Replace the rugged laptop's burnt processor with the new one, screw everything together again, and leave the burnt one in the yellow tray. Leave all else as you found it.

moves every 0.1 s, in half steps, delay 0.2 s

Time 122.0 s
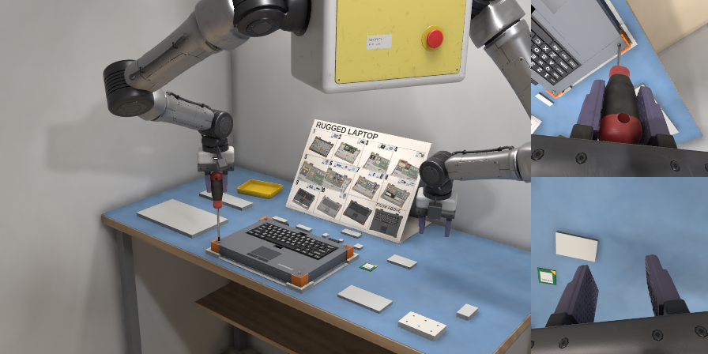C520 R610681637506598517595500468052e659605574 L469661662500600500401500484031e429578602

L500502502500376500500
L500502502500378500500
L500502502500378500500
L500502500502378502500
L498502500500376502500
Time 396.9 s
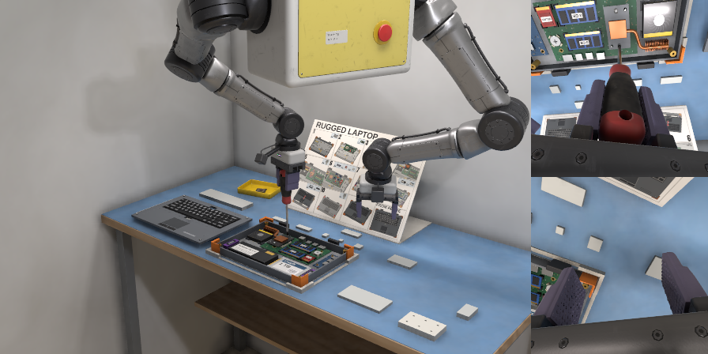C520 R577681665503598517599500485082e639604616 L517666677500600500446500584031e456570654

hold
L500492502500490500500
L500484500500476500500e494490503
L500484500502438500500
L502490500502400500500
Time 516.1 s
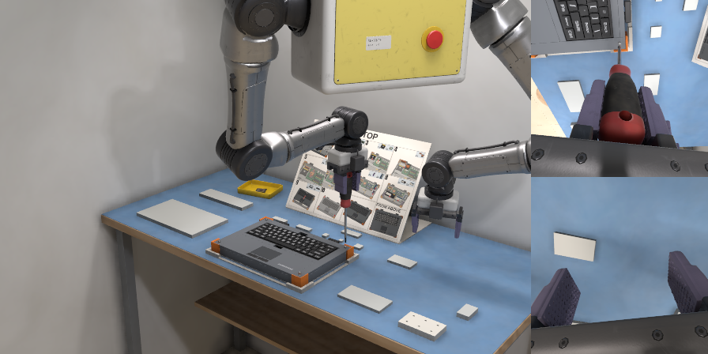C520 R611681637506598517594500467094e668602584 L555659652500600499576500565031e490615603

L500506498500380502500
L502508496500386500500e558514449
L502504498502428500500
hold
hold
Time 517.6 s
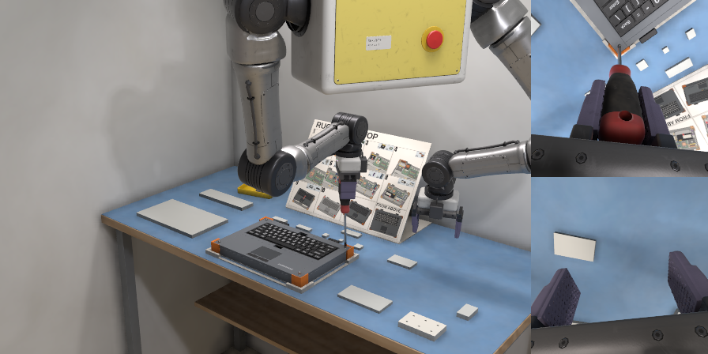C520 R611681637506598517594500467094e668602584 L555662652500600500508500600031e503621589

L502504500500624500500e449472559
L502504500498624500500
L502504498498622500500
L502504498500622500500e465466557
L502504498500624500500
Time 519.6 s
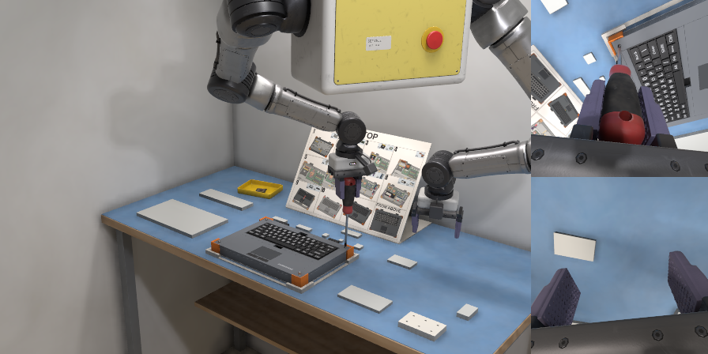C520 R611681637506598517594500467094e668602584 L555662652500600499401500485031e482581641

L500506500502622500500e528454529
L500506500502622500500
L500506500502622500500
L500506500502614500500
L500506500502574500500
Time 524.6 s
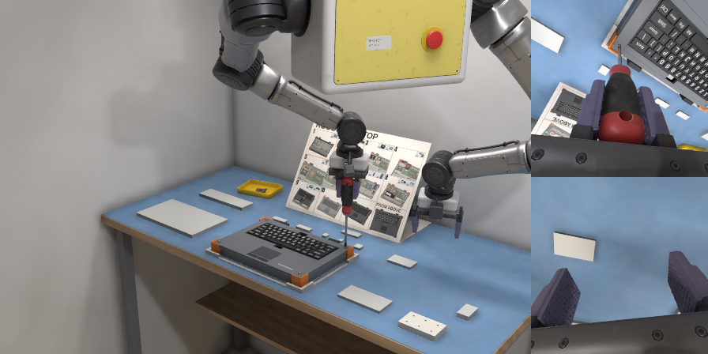C520 R611681637506598517594500467094e668602584 L556662651499600499404499529031e486574646

L488474487502444500500
L474486471500406500500
L462498452500386500500
L451500441500384500500
L444500434500384500500
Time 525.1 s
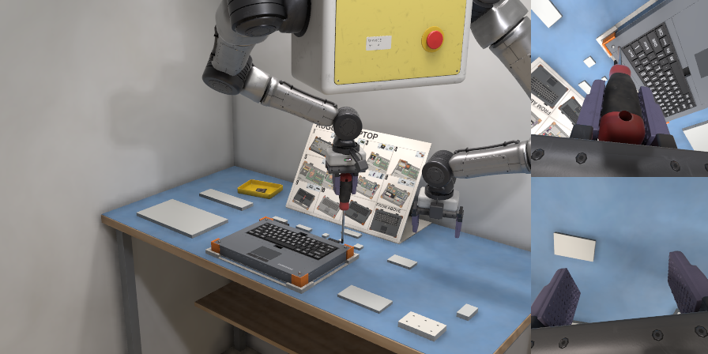C520 R611681637506598517594500467094e668602584 L552658647500600500402500480031e480576643

L437502429500384500500
L435502425500382500500
L435502425500382500500
L437502431500384500500
L444502438500384500500
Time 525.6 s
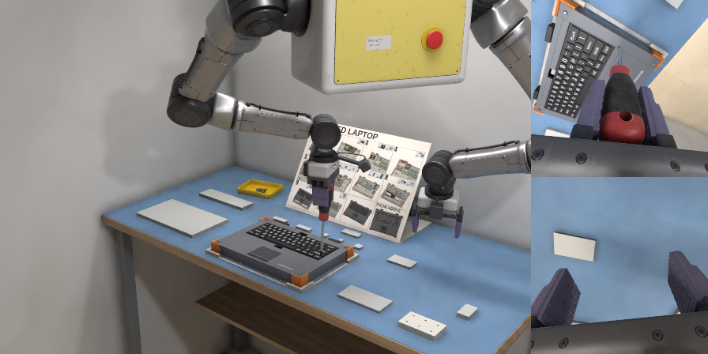C520 R611681637506598517594500467094e668602584 L536658629500600500472500404031e459590624

L456504451500384500500e460534398
L465506464500392500500e473528413
L481506480500430500500e487518445
L493506493
hold
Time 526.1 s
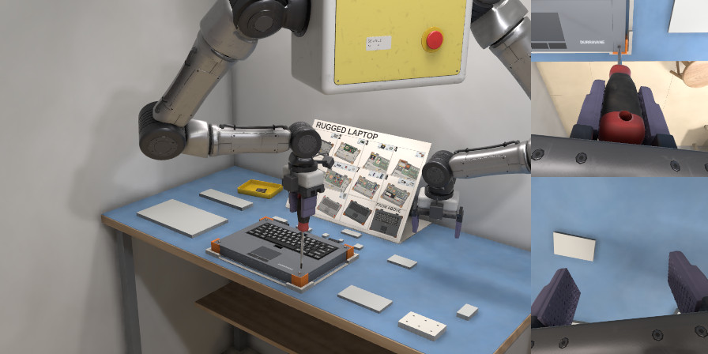C520 R611681637506598517594500467094e668602584 L524659616500600500567500426031e446600596

hold
L500500500500500500500
hold
hold
L500508500
L500514500500502500500
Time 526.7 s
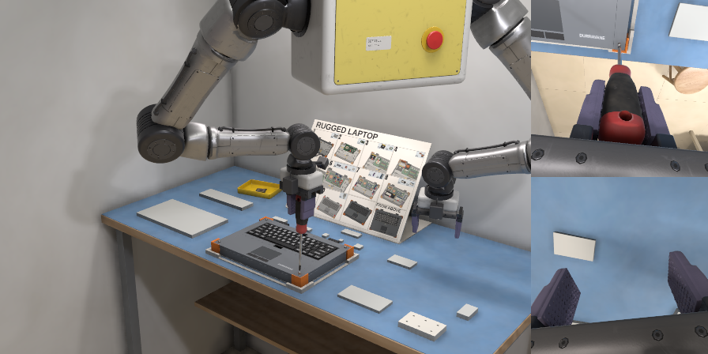C520 R611681637506598517594500467094e668602584 L523660615500600500570500429031e445601594

L500512500500510500500
L500506500500524500500
L500504498500560500500
L500504498500594500500
L500504498500610502500e498460567
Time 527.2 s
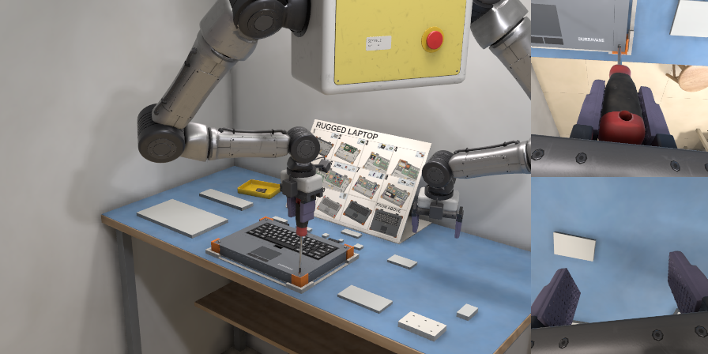C520 R611681637506598517594500467094e668602584 L523662615500600500564500423031e446601595

L500504498500614502500
L498504498500616500500
L498504498500614500500
L498504498502614502500e519454572
L500504500502616502500
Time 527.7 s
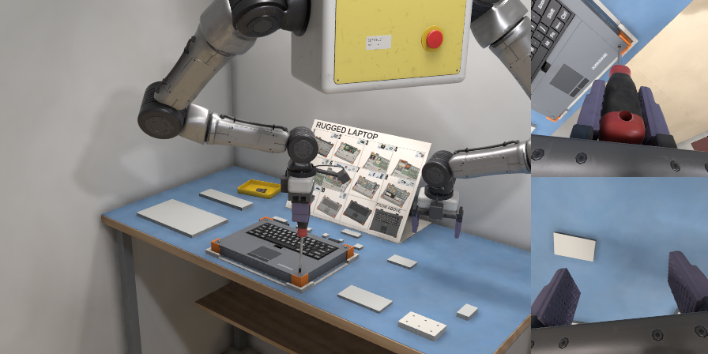C520 R611681637506598517594500467094e668602584 L523662615500600499474500403031e445591611

L498504500500616502500e520466552
L498504500500616500500e506490515
L498504500502614500500e498502496
L498504500502614500500e500502496
L498504502502614500500e500500500
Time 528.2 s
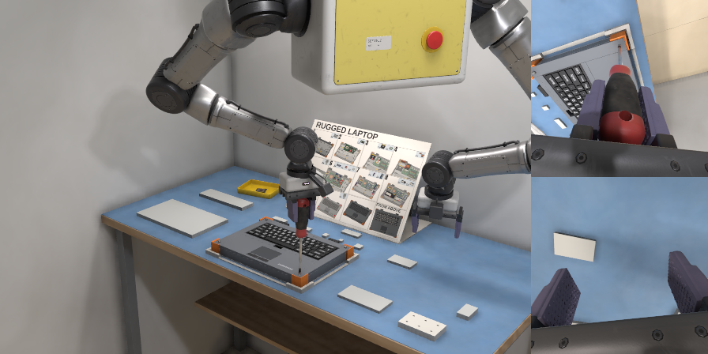C520 R611681637506598517594500467094e668603584 L523662615500600499403500475031e449582624

L498504502500614500500e502500502
L498504502502614500500e502500502
L500504502502614500500e505494509
L500504502502616500500
L500504502500608500500e533460552
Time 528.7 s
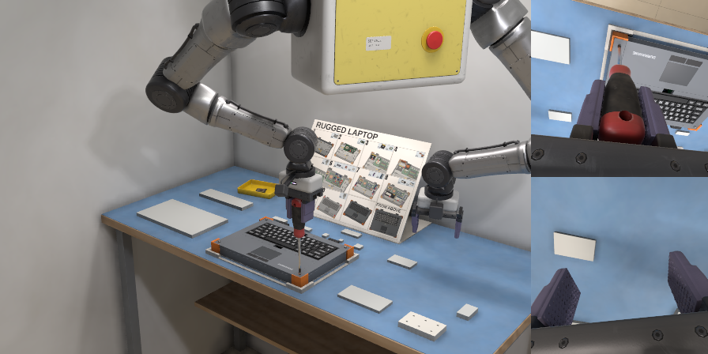C520 R611681637506598517594500467094e668602584 L523662615500600499429500571031e449581625

L500504502500568500500
L500504500502526500500
L500504500
hold
L500502502
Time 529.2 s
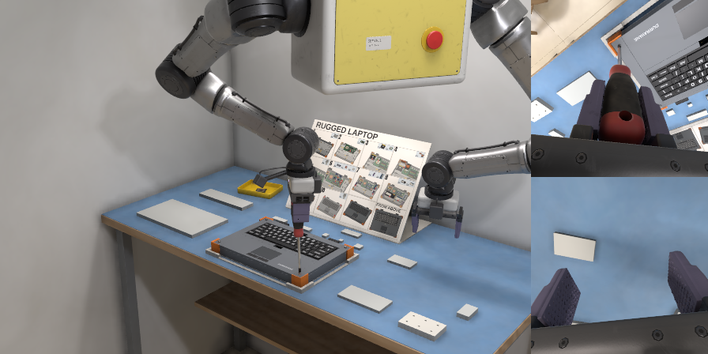C520 R611681637506598517594500467094e668602584 L523662615499600500494500600031e454575633

L500494502500492500500
L498486500502478498500
L498486498502440498500
L500492498500402500500
L502496496500382500500
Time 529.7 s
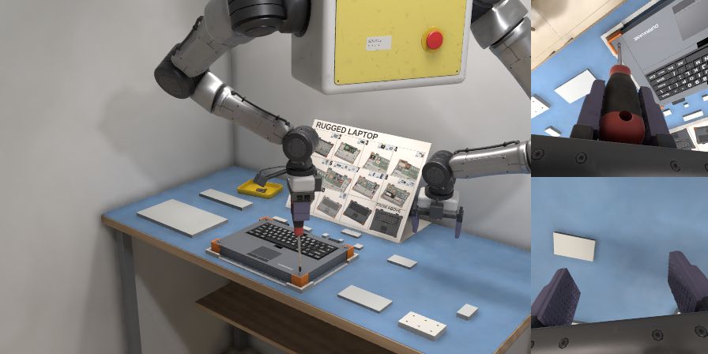C520 R611681637506598517594500467094e668602584 L523660615500600500487500599031e453575632

L502496498502378500500
L502496498500378500500
L502496500500380500500
L502498500502378500500
L502498500502378500500
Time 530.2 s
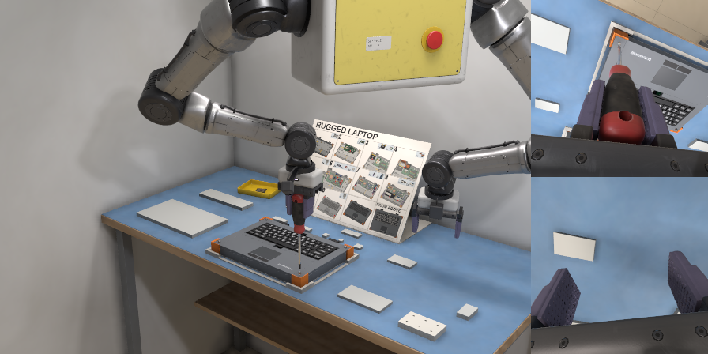C520 R611681637506598517594500467094e668602584 L523659614500600500408500540031e445588615

L502500500500378500500
L502500502500380500500
L502500502502380500500
L502500502502378500500
L500500500500378500500
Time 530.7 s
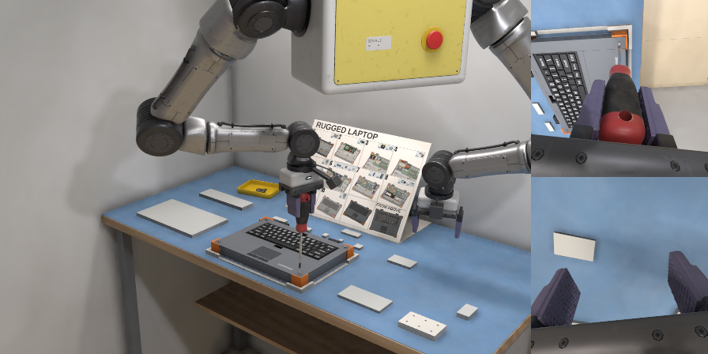C520 R611681637506598517594500467094e668602584 L523658615500600500425500434031e445600596

L500502502500378500500
L500500502502380500500
L500500502502380500500
L500500500500378500500
L500500500500378500500
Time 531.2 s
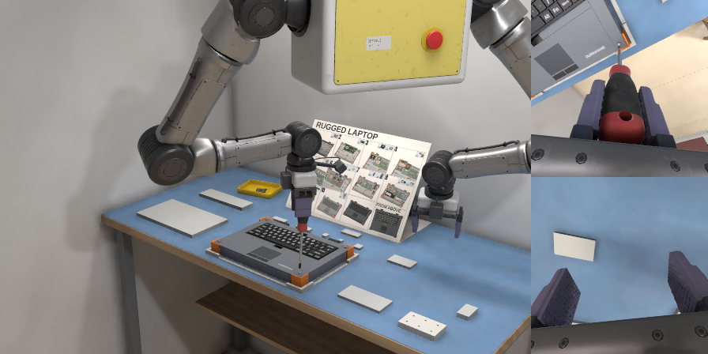C520 R611681637506598517594500467094e668602584 L523658615500600500527500404031e451610578

L498500500500378500500
L498500502502380500500
L498500500500380502500
L500500500500378500500
L500500498502380500500
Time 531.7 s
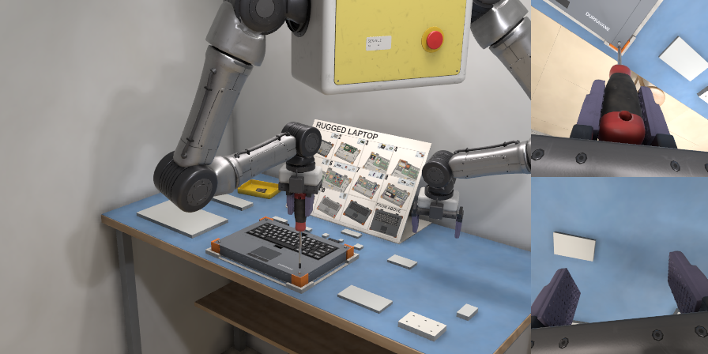C520 R611681637506598517594500467094e668602584 L523658616500600500598500482031e464617559

L500500498502380502500
L500502498500380502500
L500504500500380500500e603500451
L500506500502380500500
L502506500502386502500e607490465
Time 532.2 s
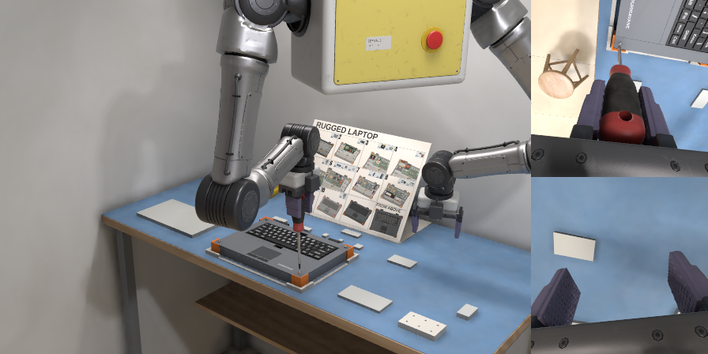C520 R611681637506598517594500467094e668602584 L522659615500600500558500581031e488621542

L504502500500428502500
L502498502500474500500
L498498502
hold
hold
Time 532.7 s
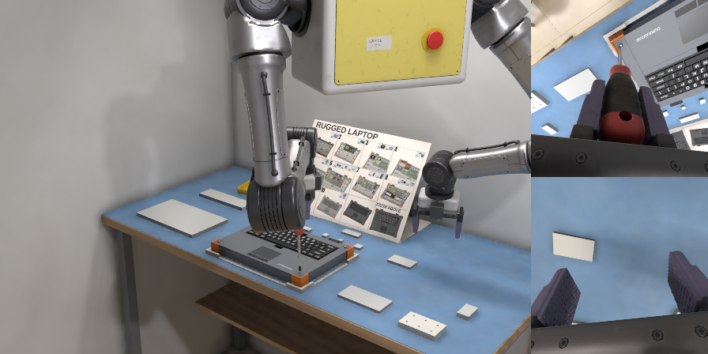C520 R611681637506598517594500467094e668602584 L523660615500600500485500599031e508619535

L502508502
L500514500500502500500
L500512500500510500500
L500508498500526500500
L502504500500562500500
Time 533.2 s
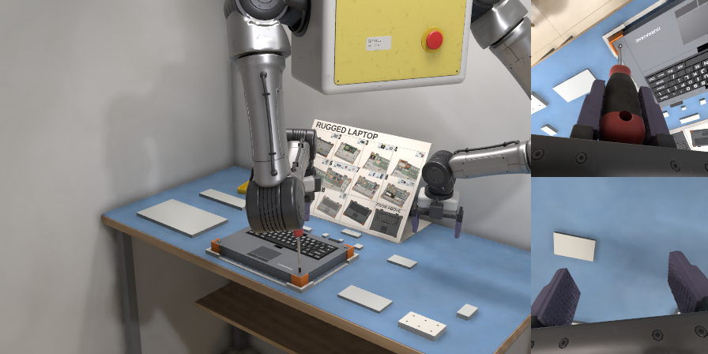C520 R611681637506598517594500467094e668602584 L522661615500600500486500599031e508619535

L504504500498600500500e403510534
L502504502498618500500
L502504500498624500500
L502504500500624500500
L502504500500624500500e403490562
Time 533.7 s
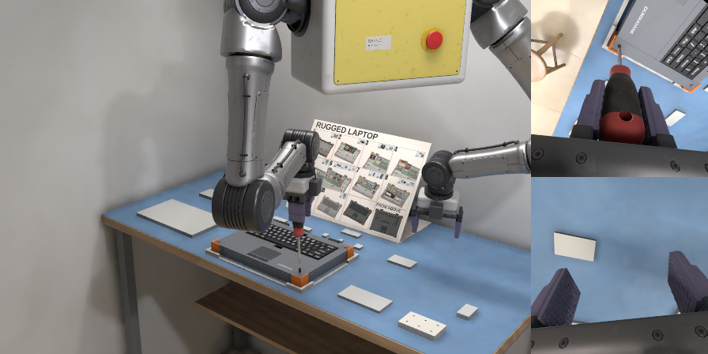C520 R611681637506598517594500467094e668602584 L523662615500600500549500587031e490621541

L502504500498624500500
L502504500498622500500
L502504498498622500500
L502504498500624500500
L502504498500624500500
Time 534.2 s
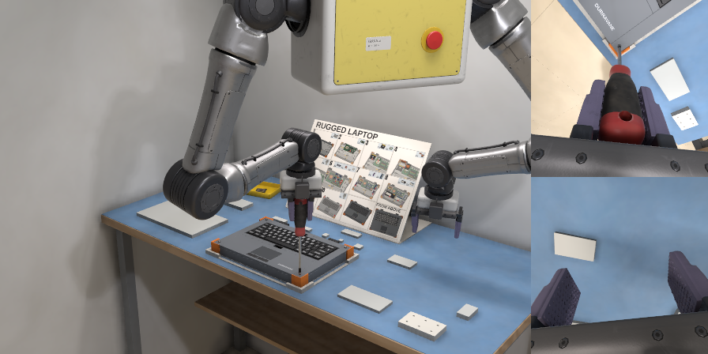C520 R611681637506598517594500467094e668603584 L523662616500600500600500494031e466618556

L502504498498622502500
L502504498498622502500
L500504498500624500500e461464575
L498504498500624500500
L500504498500624502500
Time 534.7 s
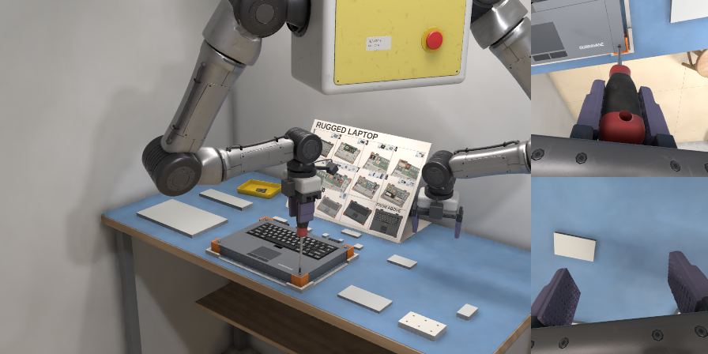C520 R611681637506598517594500467094e668602584 L524662615500600500538500408031e453611574

L500504498500622502500
L500504500500622502500
L498504500500624500500
L498504500500624500500
L500504500500622502500
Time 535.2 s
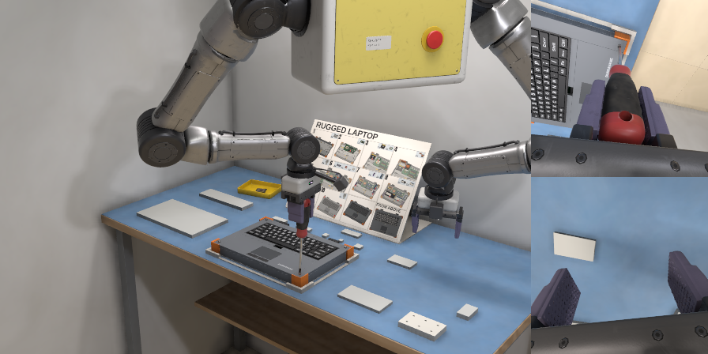C520 R611681637506598517594500467094e668602584 L523662615500600500433500426031e446602593

L500504500502622502500
L500504500502624500500
L498504502500624500500
L500504502500624500500
L500504502500622500500
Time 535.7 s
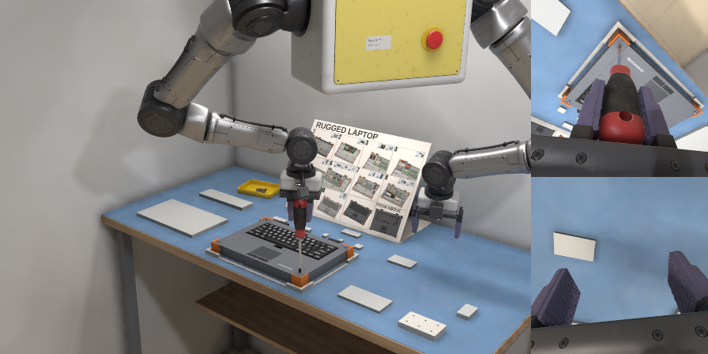C520 R611681637506598517594500467094e668602584 L523662614500600500404500528031e445590612

L500504502502622500500
L502504502502616500500
L502504502502574500500
hold
L500504500502506498500
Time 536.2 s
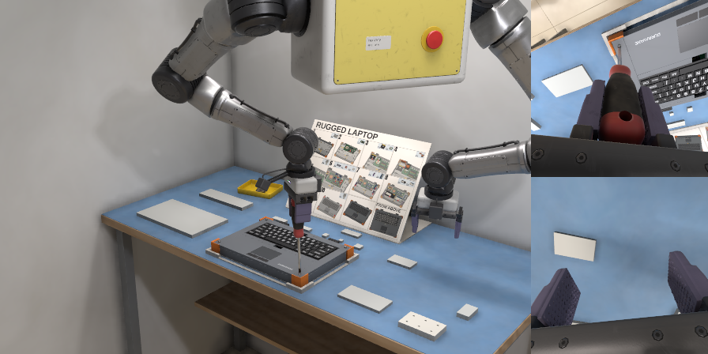C520 R611681637506598517594500467094e668602584 L523662615500600500481500598031e454576632

hold
hold
L500494500500492500500
L500486500500478500500
L500486500502440500500
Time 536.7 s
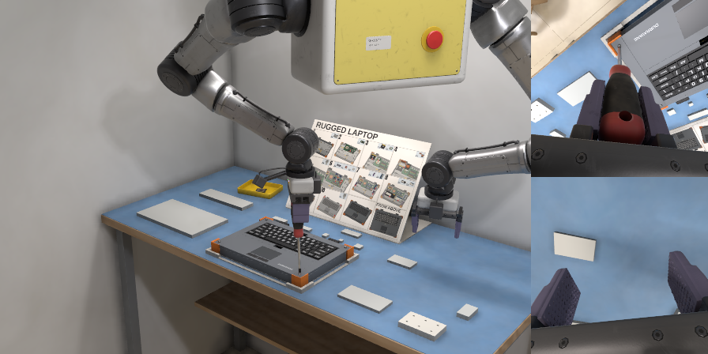C520 R611681637506598517594500467094e668602584 L523662615500600500494500600031e455574635

L500490498502400500500
L502494496500382498500e458558422
L502496498500380498500
L502496500502378500500
L502496500502378500500
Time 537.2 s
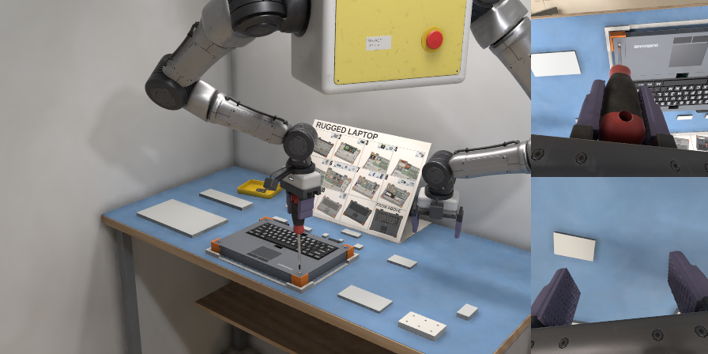C520 R611681637506598517594500467094e668602584 L523659614500600500435500576031e448581623

L502498500500378500500
L502500500500378500500
L502500500502378500500
L502500500502380500500
L500500502500380500500
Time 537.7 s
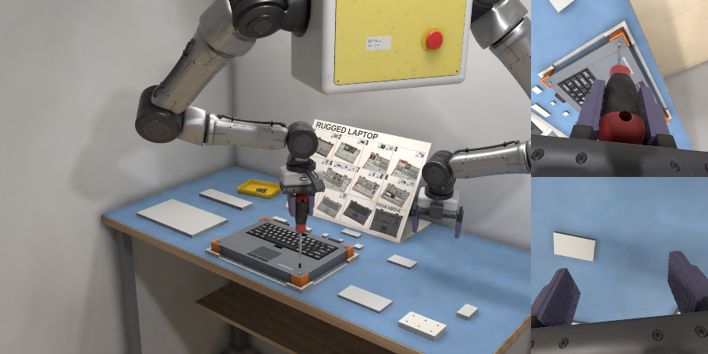C520 R611681637506598517594500467094e668602584 L523658614500600500404500474031e444595604

L502502504500378500500
L502502502500378500500
L500500500500378500500
L500500502502378500500
L500500502502378500500
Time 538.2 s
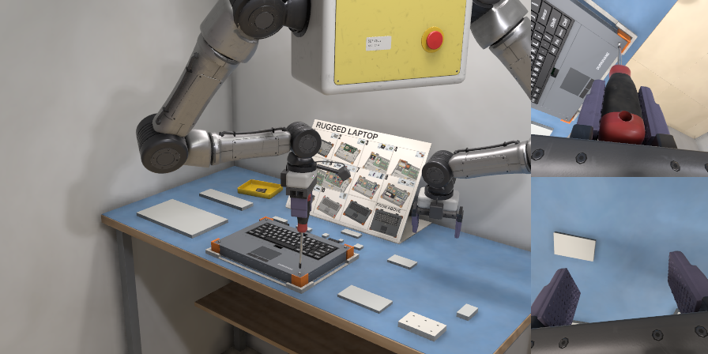C520 R611681637506598517594500467094e668602584 L524658615500600500482500402031e448606585

L500500502500380500500
L498500502500380500500
L498500502500380500500
L498500500500378500500
L498500498500378502500
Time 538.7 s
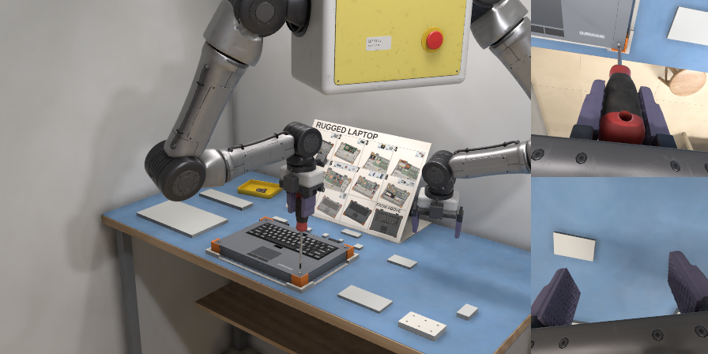C520 R611681637506598517594500467094e668602584 L523658616500600500581500441031e457614567

L500498498502378502500
L500498498502378500500e577514438
L500500500502380500500
L500502500500380500500
L502506498500380500500
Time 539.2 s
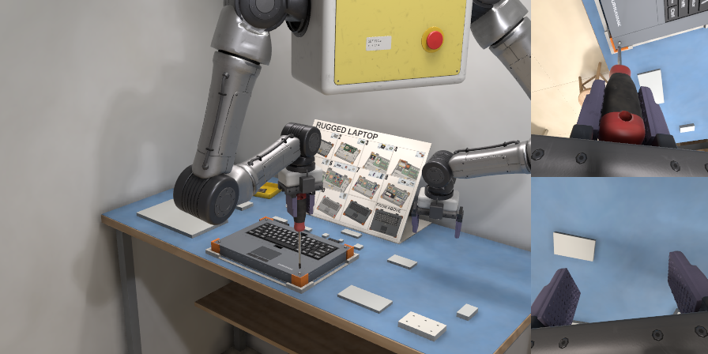C520 R611681637506598517594500467094e668602584 L523658615500600500588500548031e476620549

L502506498500378502500e607496453
L500506498500386502500
L500502500502430502500
L502500502502474500500
hold
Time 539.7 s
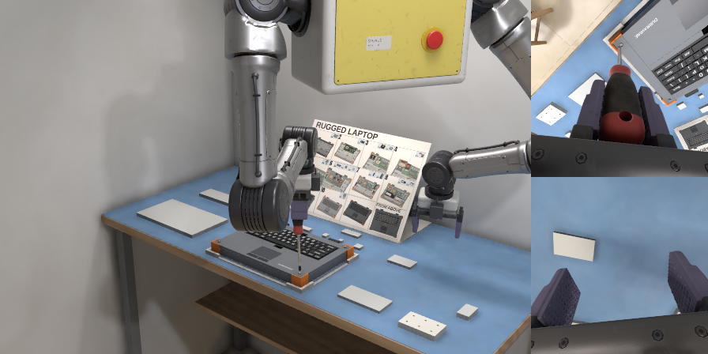C520 R611681637506598517594500467094e668602584 L522660615500600499496501600031e503620536

hold
hold
hold
hold
hold
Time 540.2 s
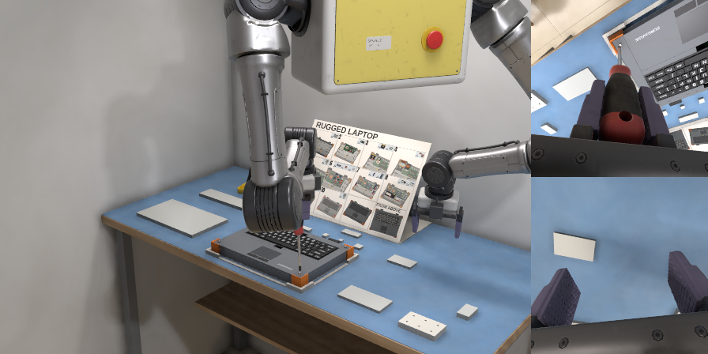C520 R611681637506598517594500467094e668602584 L523660615500600500485500599031e506619535

hold
L500508500
L500514500500502500500
L500512500500510500500
L502508500500526500500
L502504500498564500500e436508520
L504504502498600500500
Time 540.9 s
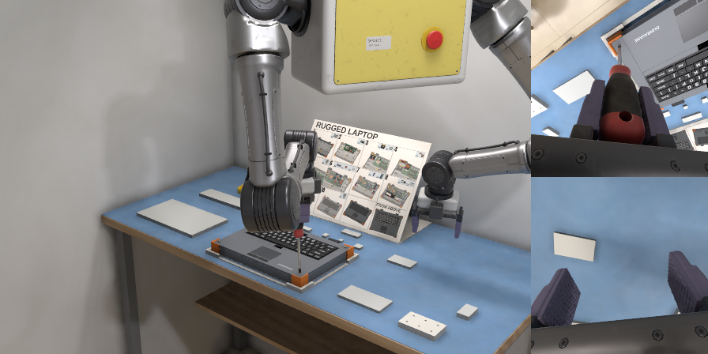C520 R611681637506598517594500467094e668602584 L523662615500600501490499600031e505619535

L502504500498618498500
L504504500500622498500e393498551
L504504500500624498500
L502504500498624498500
L504504500500622500500
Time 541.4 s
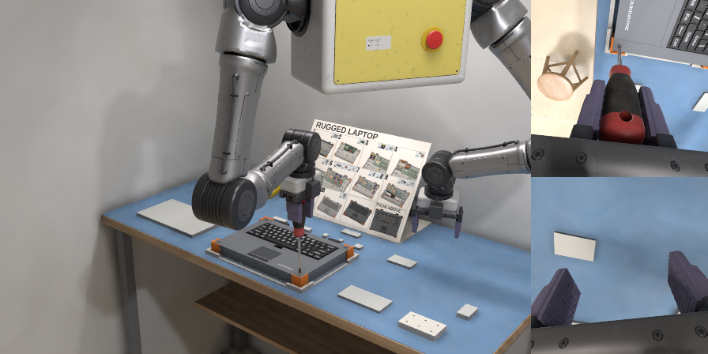C520 R611681637506598517594500467094e668602584 L523662615499600501575500566031e483621544

L504504498500622500500
L502504498500622500500e430478571
L502504500498624500500
L502504498498624500500
L502504498500624500500
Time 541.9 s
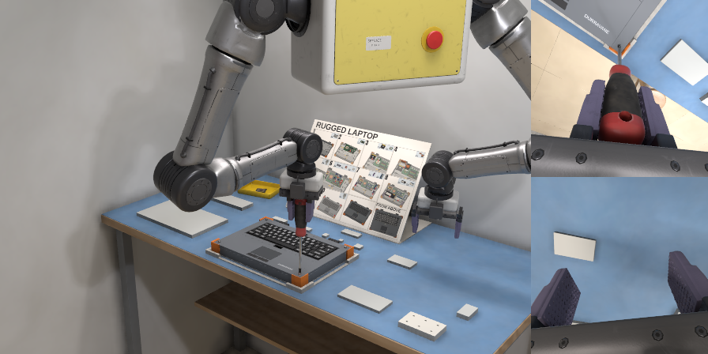C520 R611681637506598517594500467094e668602584 L523662615500600500592500461031e462617561

L502504498500622500500
L500504498500622500500
L500504498500624500500
L500504498500624500500
L502504500500622500500
